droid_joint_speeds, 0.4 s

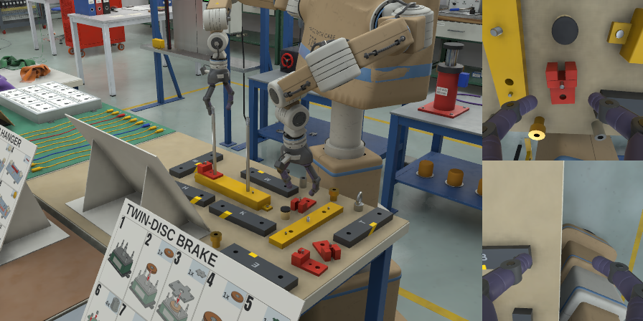R joints 106 55 -126 124 -66 -5 -49, 301 -349 948, 0 0 -100, -92 -40 0, 65, tips 0 -41 145, 0 40 146. L joints 85 25 -119 113 -56 -4 -65, 246 169 869, -20 -12 -97, 51 -86 0, 55, tips 0 36 146, 0 -35 147. Torso joints 588. Base. Camera 848 1293 1510, -33 -85 -40, -93 36 -1

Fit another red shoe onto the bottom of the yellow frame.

[0.00, 0.00, 0.00, 0.00, 0.00, 0.00, 0.00, 0.48, 0.000, 0.000, 0.000, 0.000, 0.000, 0.000, -0.23, -0.05, -0.08, -0.29, 0.15, -0.06, -0.24, 0.57, 0.000, 0.000, 0.000, 0.000, 0.000, 0.000, 0.000, 0.000, 0.000, 0.000]
